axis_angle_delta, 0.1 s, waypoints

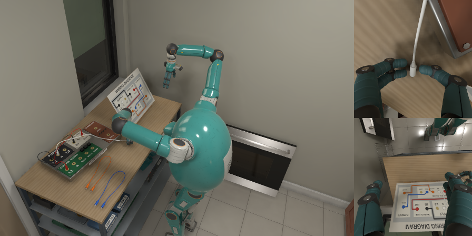R 319 -355 329, 0 0 -100, 0 100 0, 126, tips 0 -75 146, 12 74 147, -12 74 147. L 457 -1 5, -4 4 -100, 69 -72 -6, 21, tips 0 20 130, 12 -19 131, -12 -19 131. Base. Camera -281 1179 1386, 25 -72 -64, -92 -38 7

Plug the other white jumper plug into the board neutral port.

right position: 0.0 0.0 0.1; rotation: 0.57 0.43 -0.70 0.1
left position: 0.0 0.0 0.0; gripper: 1.3; thumb: 0.0 -0.4 0.0; index: 0.0 0.5 0.0; middle: 0.0 0.5 0.0
base: 0.0 0.0 0.0
